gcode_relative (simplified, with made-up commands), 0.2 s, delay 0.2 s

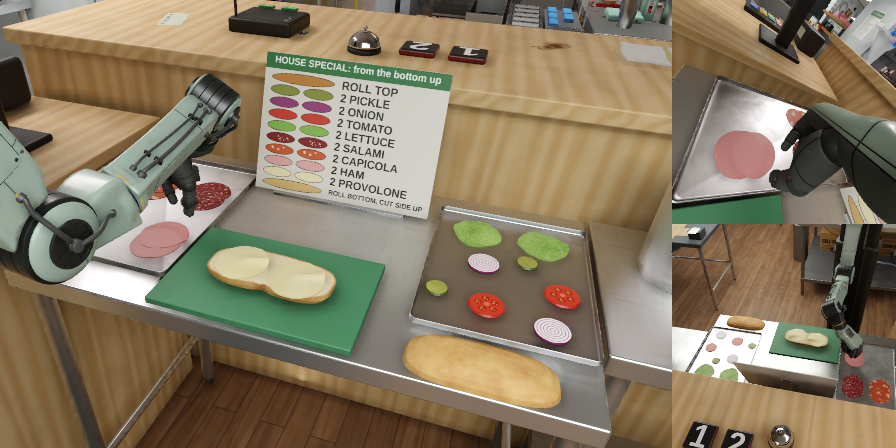R 578 171 75, -1 -1 -100, 28 96 -1, 21, tips 19 28 149, 20 85 150, 8 52 89, -13 49 79. Base. Camera -44 -516 609, 73 40 -54, 50 -86 4

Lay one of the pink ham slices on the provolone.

G91 G1 X-0.3 Y0.8 Z-0.3 A0.1 B0.0 C0.7 S21.5
